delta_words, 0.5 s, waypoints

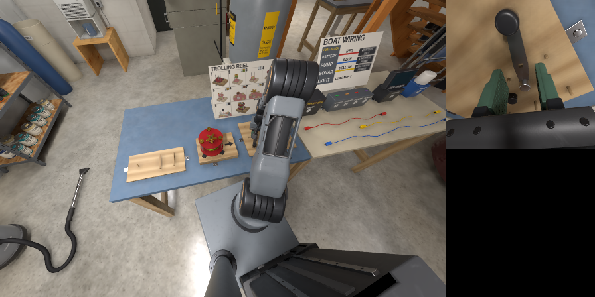R 189 663 513, 0 100 -1, -97 0 26, 38. Base. Head -22 58. Camera 1536, 0 85 53, 100 0 0

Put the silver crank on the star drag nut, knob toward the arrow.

R down 31 near 1 tipaway 0 B500500500
